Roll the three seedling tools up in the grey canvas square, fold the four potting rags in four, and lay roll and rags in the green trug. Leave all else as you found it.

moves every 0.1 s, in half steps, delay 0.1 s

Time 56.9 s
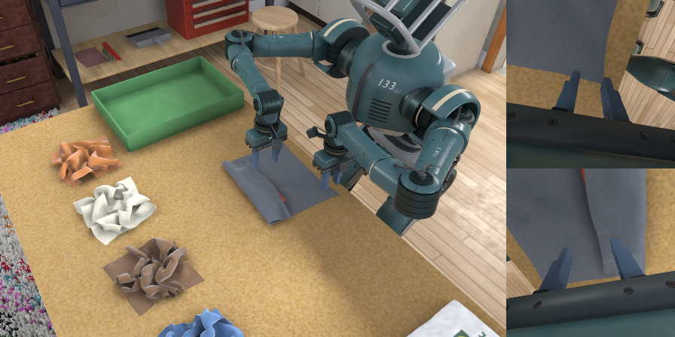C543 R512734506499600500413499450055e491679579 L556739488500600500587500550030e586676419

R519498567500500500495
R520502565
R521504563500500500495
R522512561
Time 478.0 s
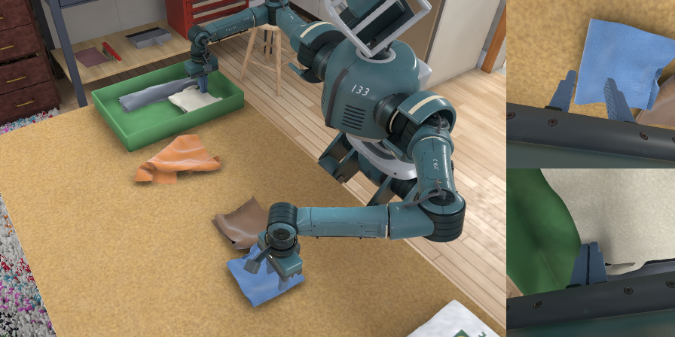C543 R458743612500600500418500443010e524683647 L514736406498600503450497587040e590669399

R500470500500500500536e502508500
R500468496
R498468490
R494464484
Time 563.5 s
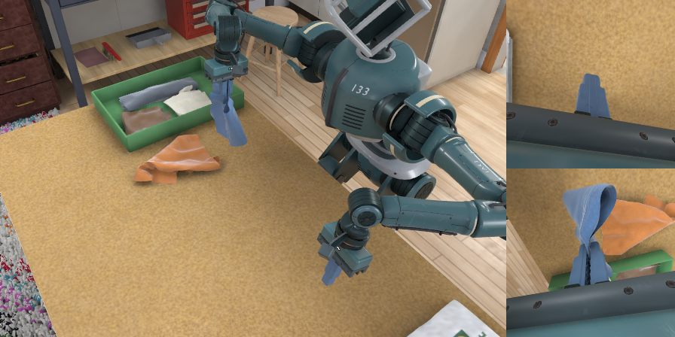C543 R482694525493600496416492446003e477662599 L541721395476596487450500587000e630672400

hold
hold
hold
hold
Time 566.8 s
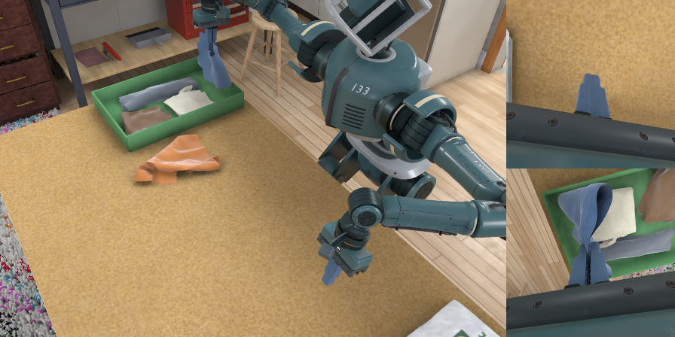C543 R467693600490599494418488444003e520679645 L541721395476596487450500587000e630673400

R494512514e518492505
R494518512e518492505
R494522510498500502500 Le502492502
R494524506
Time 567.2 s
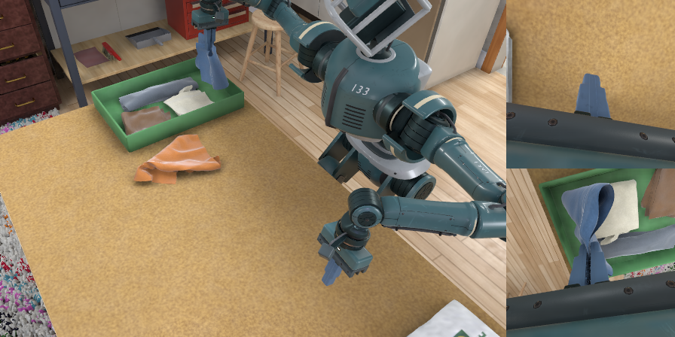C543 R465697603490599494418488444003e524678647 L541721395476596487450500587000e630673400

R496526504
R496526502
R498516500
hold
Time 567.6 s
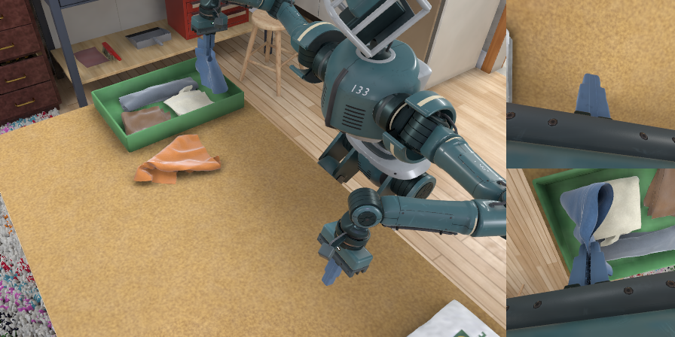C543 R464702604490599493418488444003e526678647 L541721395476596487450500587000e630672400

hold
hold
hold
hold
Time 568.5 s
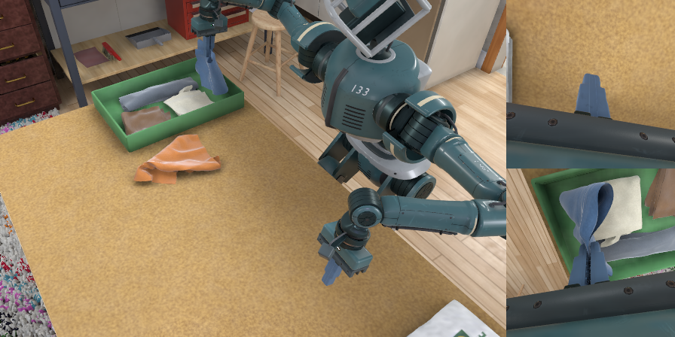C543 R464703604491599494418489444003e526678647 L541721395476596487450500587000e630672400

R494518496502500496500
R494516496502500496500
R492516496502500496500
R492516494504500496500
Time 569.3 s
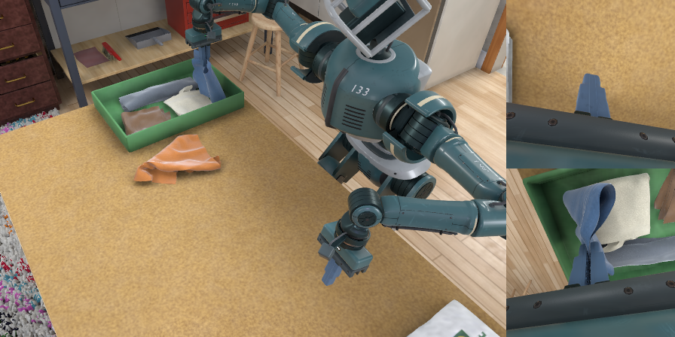C543 R461711602498600499417498444003e520677645 L541721395476596487450500587000e630672400

R484518490506500492500
R484518490506500492500
R484520490506500490500
R482520487506500490500
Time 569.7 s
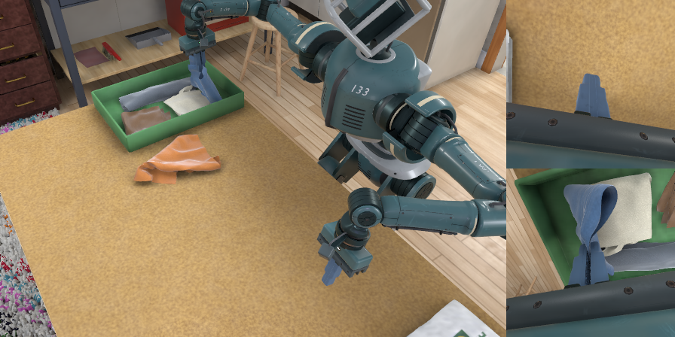C543 R457715599505600503417506444003e512677641 L541721395476596487450500587000e630672400

R480520487508500490500
R478522487508500490500
R480522485506500492500
R488512492504500494500
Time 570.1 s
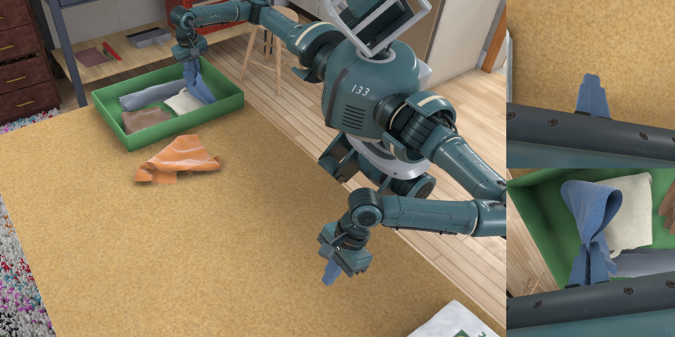C543 R454719597512599508418515445003e506678638 L541721395476596487450500587000e630672400

R496502498
hold
R500500500
hold
hold
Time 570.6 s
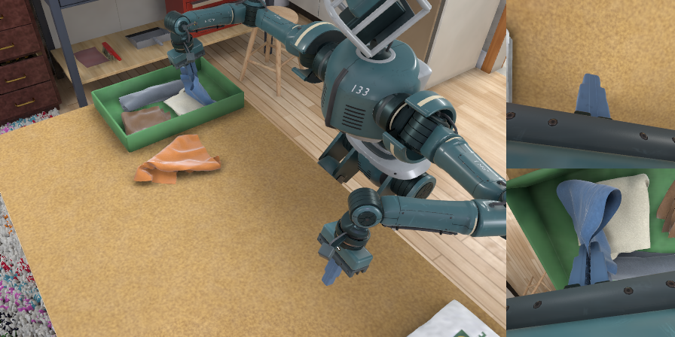C543 R452721596515598510418518445003e503679636 L541721395476596487450500587000e630672400

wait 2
R490512494502500496500
R480524487506500492500
R476530485508498488500
R478526485506498490500
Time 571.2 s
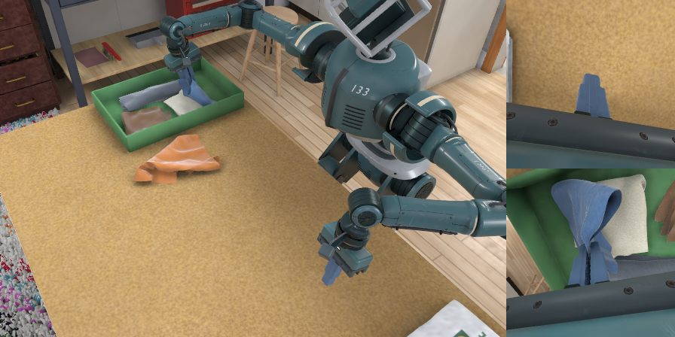C543 R449724594519597513419523445003e499680633 L541721395476596487450500587000e630672400

R480524487506500490500
R484522488506500490500
R484522488506500492500
R484520490504500494500
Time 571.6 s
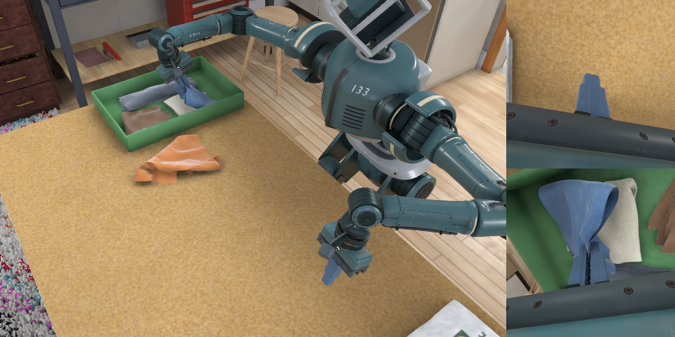C543 R445729591526595517422531446003e492682627 L541721395476596487450500587000e630672400

R486518492504500494500
R486518492504500494500
R488516492504500496500
R488516492504500496500
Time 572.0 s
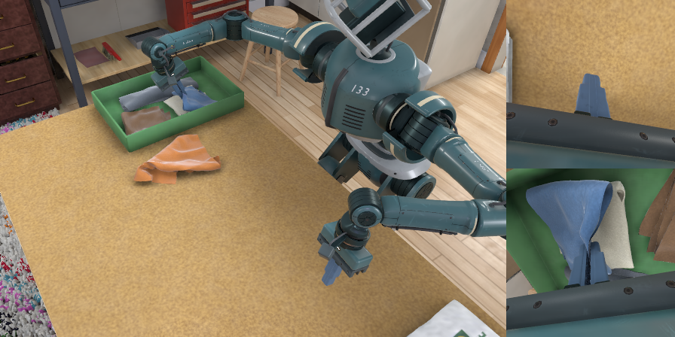C543 R442733589530593520423536448003e488684621 L541721395476596487450500587000e630672400

R490514494504500494500
R490512494504500494500
R494508496
hold
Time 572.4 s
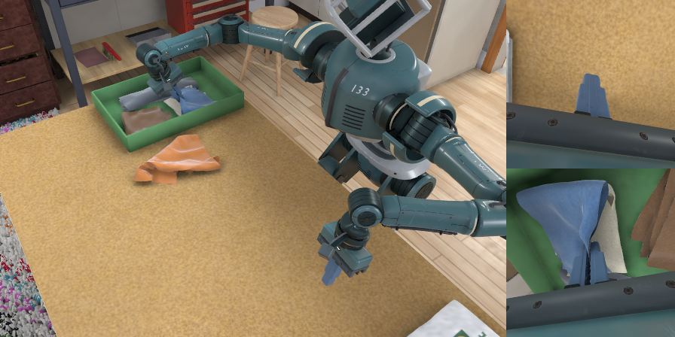C543 R440736587534591523424541449003e485686617 L541721395476596487450500587000e630672400

hold
hold
R500498500500500500537
R500496500
R498496500
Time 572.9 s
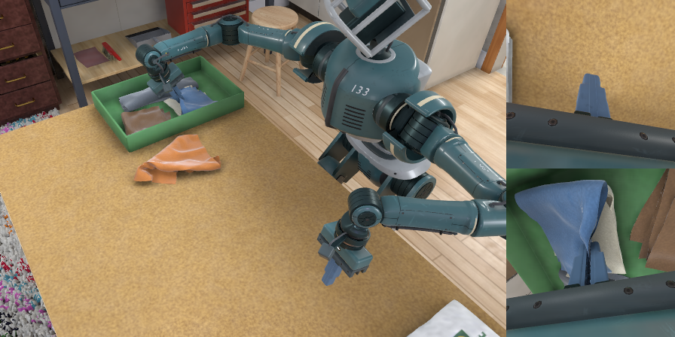C543 R440736587533591523424541449009e484686616 L541721395476596487450500587000e630672400

R498494498
R498492498
R496492498
R494488498e494488494
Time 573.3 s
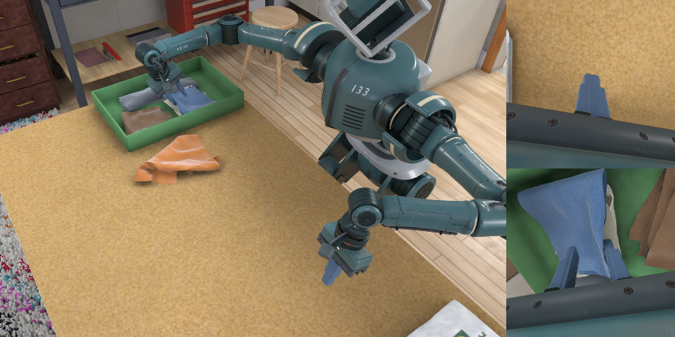C543 R440735587533591523424541449040e484686616 L541721395476596487450500587000e630672400

R494484496e494482494
R492478494e490480490
R490476492e492480490
R488472492e490476488
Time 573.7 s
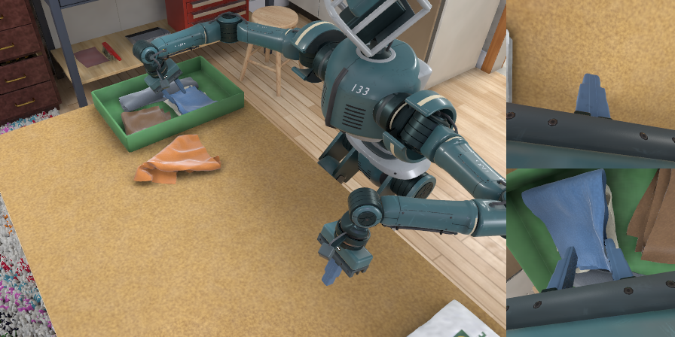C543 R438731586533591523424541449040e483681614 L541721395476596487450500587000e630672400

R490468494e492472488 Le500500500
R490464490496500504500e496476494
R492460484492500510500e502486504
R497456478492500514500e508484510
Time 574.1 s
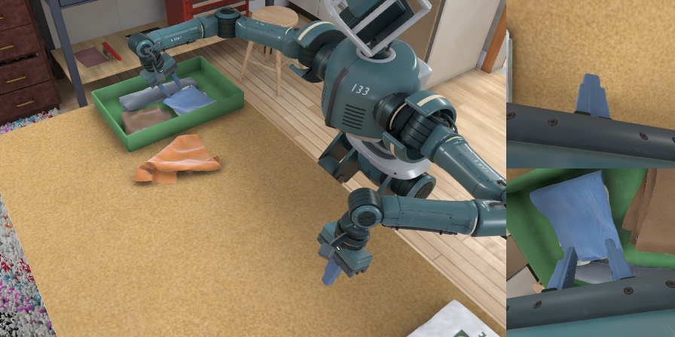C543 R436724584532593521424538448040e482677613 L541721395476596487450500587000e630672400

R499450474492500514500e504480506
R501446470492500512500e502478502
R503446470492500512500e506476504
R503466480
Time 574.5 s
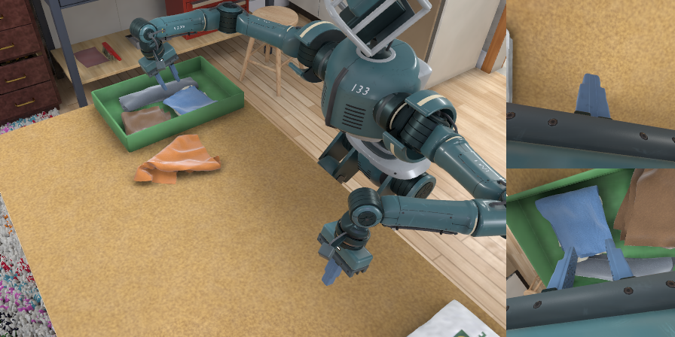C543 R436712578522596515420527446040e483672614 L541721395476596487450500587000e630672400

hold
R500500500
hold
R502500494500500500526
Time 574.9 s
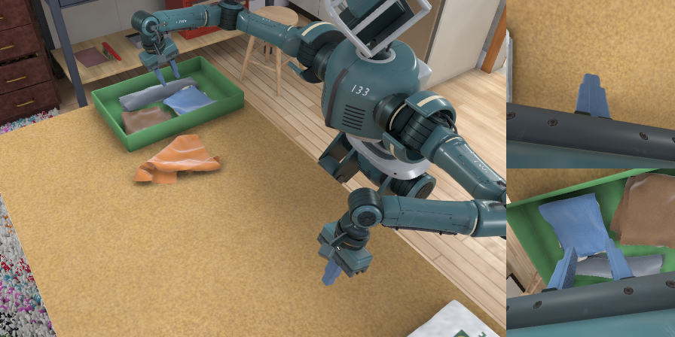C543 R436709576520597514420524445040e483671614 L541721395476596487450500587000e630672400

R513502464498506504500e500492498
R526506435496510508500e498490496
R532508423496512508500e494494490
R532512423496512508500e492494486
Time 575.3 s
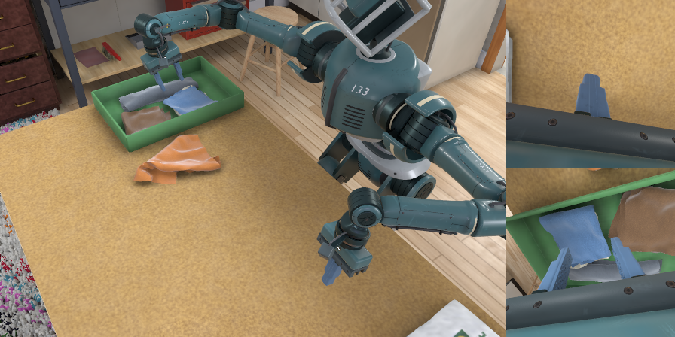C543 R440710567517598511416520449065e482670613 L541721395476596487450500587000e630672400

R530512425496512508500e492498486
R530512429496512508500
R530514431494512508500
R530516433494512508500
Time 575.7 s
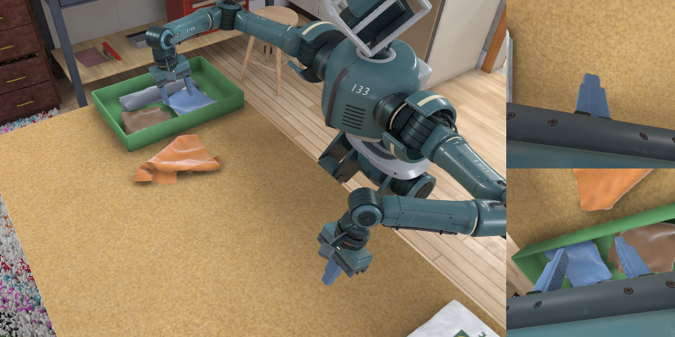C543 R446713551512599507411514456066e480670609 L541721395476596487450500587000e630672400

R530518433496510506500
R532522433498508506500
R534524431498508506500
R534526429498510506500
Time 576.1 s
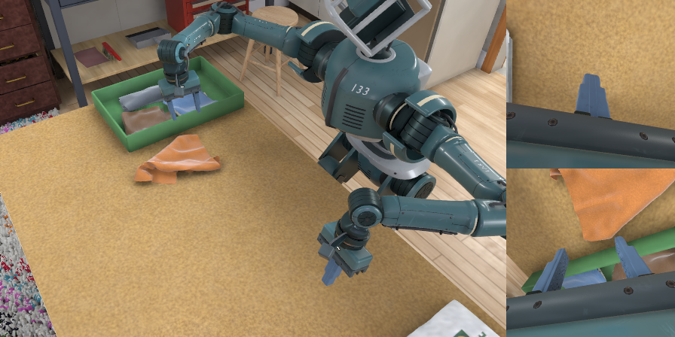C543 R452717538508600504408509462066e478670604 L541721395476596487450500587000e630672400

R534532431498510504500e485498460
R532534435498508504500
R528534443498508506500
R523536453498510506500
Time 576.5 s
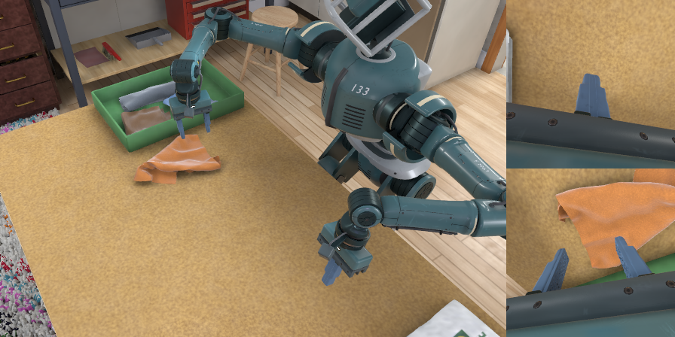C543 R460723523504600502405505469066e475670595 L541721395476596487450500587000e630672400

R517536466498510506500e493520478
R511534478498508504500
R504536488
R500536496
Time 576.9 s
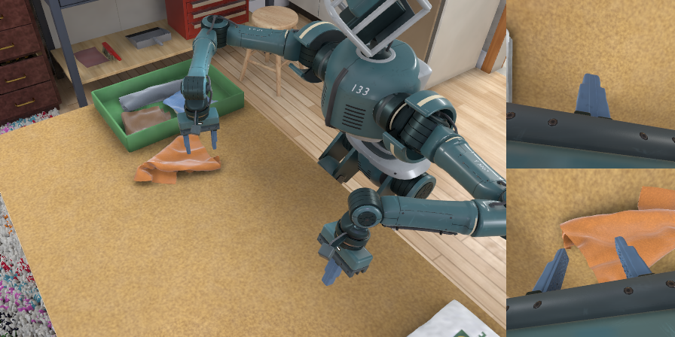C543 R464731515501600500403501475066e473674589 L541721395476596487450500587000e630672400

R500536502
R500536502
R500534500
R500528500
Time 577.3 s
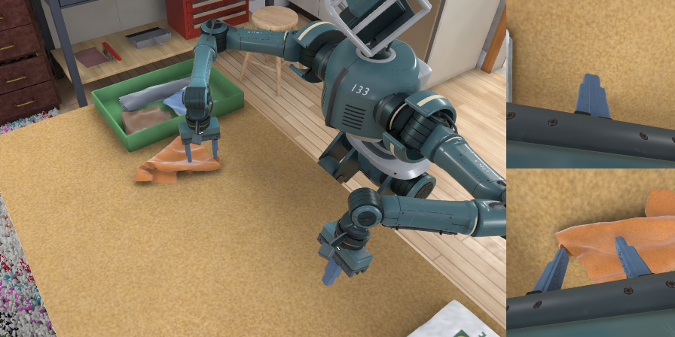C543 R464739514501600500403501475066e473677589 L541721395476596487450500587000e630672400

R500520500500502502500
R500516500
R500514500500500500500
R500514500
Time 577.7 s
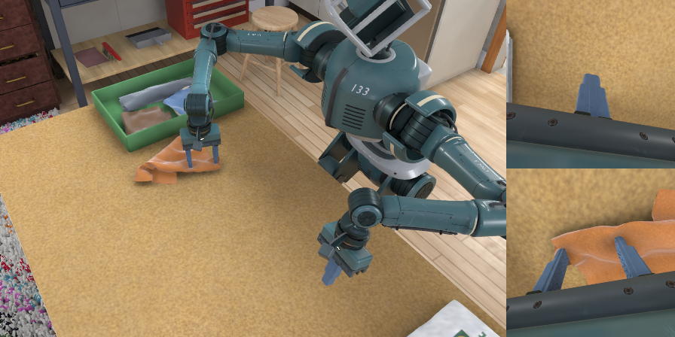C543 R464744514500600500403500476066e472680588 L541721395476596487450500587000e630672400

R500512500
R500510500
hold
R500506500
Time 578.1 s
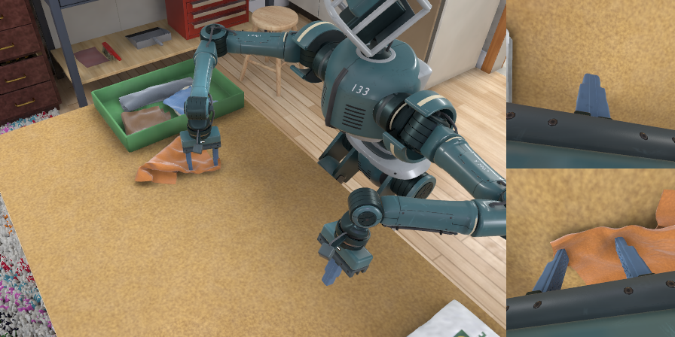C543 R464746514500600500403500476066e472681588 L541721395476596487450500587000e630672400

hold
hold
R506504488
R513504476
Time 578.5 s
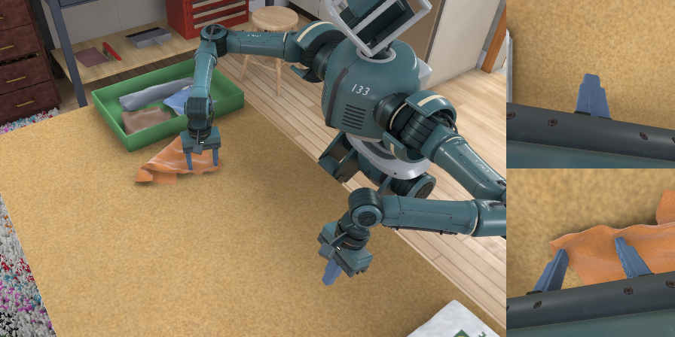C543 R464746514500600500403500476066e472681587 L541721395476596487450500587000e630672400

R517504470
R517504470
R517504470
R517504470
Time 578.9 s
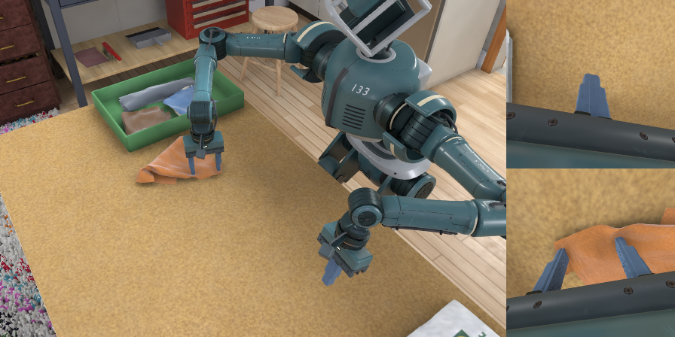C543 R467746508499600500403500476066e471681582 L541721395476596487450500587000e630672400

R517504470
R517504470
R517504470
R517504470
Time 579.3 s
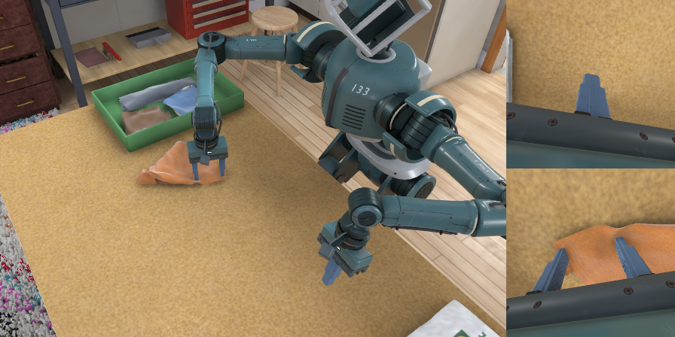C543 R470746503499600500403499476066e471681577 L541721395476596487450500587000e630672400

R519504471
R517504470
R517504470
R517504470
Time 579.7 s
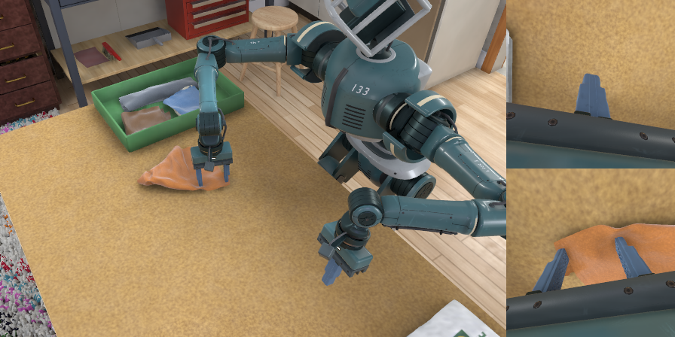C543 R473746496499600500403499476066e471682570 L541721395476596487450500587000e630672400

R519504471
R519504471
R517504468
R517504470
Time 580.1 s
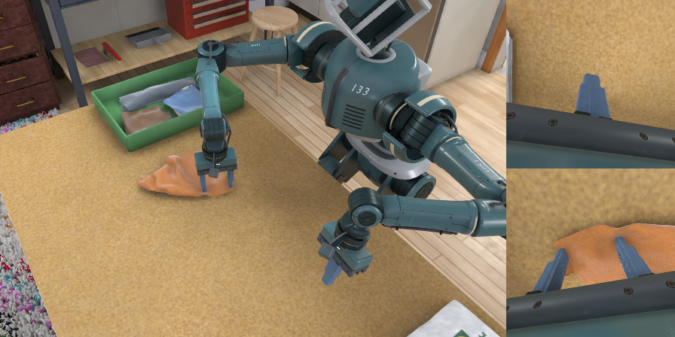C543 R476746490499600500403500476066e471682565 L541721395476596487450500587000e630672400

hold
R506504494
hold
hold
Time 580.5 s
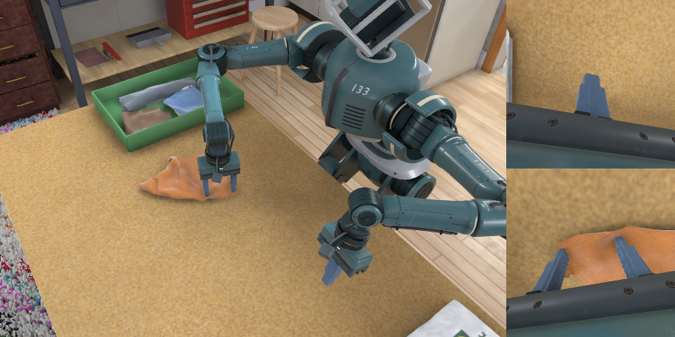C543 R478746487499600500403500476066e472682561 L541721395476596487450500587000e630672400

R504504496
R508504486e502498484
R515504474e505498472
R517504468e507502468
R517502468e507502470 Le502502500
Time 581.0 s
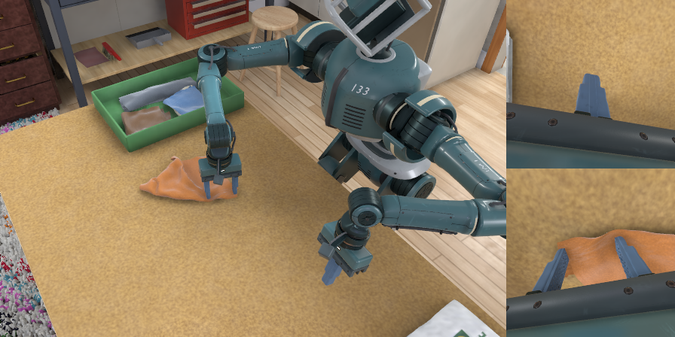C543 R480747483500600500403500476066e473682557 L541721395476596487450500587000e630671400

R517502470
R517502470
R517502468
R515502470
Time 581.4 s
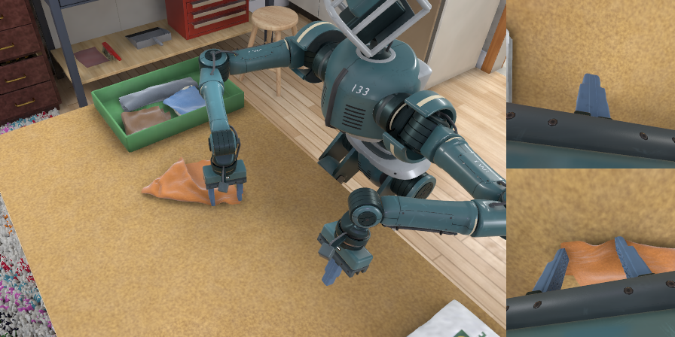C543 R483747478500600500403501476066e474682552 L541721395476596487450500587000e630672400

R515502470
R517502468
R517502468
R515502470
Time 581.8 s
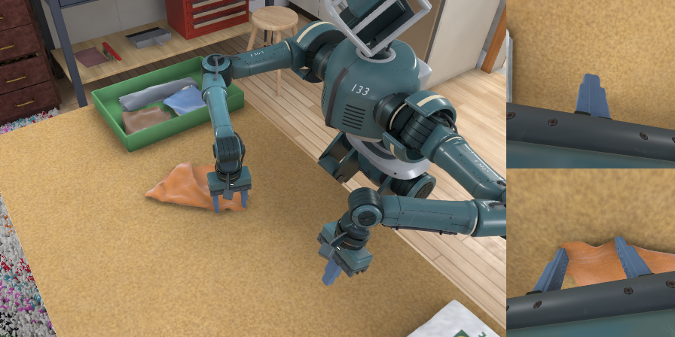C543 R487747471501600501403501476066e476683545 L541721395476596487450500587000e630672400

R515502470
R517500468
R517500468
R515502472
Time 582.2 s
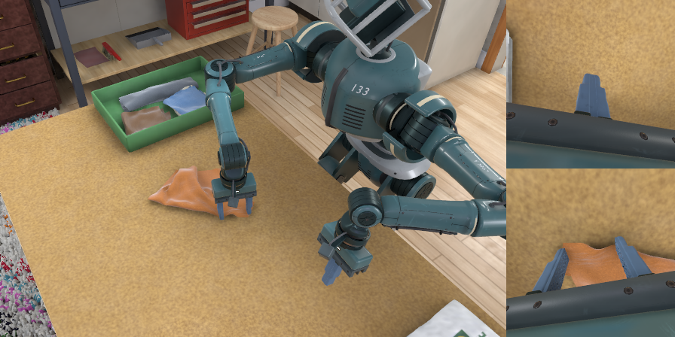C543 R491747464501600500403501476066e480683537 L541721395476596487450500587000e630672400

R509502482
hold
hold
hold
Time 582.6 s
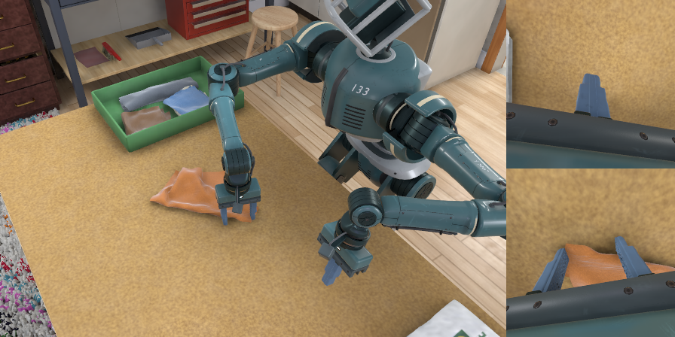C543 R492747461501600500403501476066e481683535 L541721395476596487450500587000e630672400

R500482500498506502492
R500464502496512500500
R500458504494514500492
R502464506494516500500
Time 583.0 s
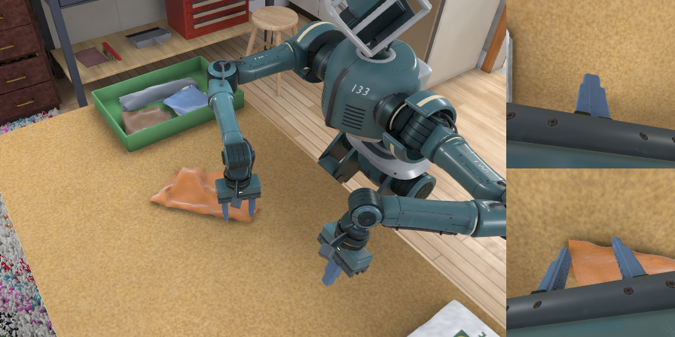C543 R493741461501600498402500483053e480680537 L541721395476596487450500587000e630672400

R502470510492522502492
R500476516492528502500
R499478526490532502491
R499478534490532502500
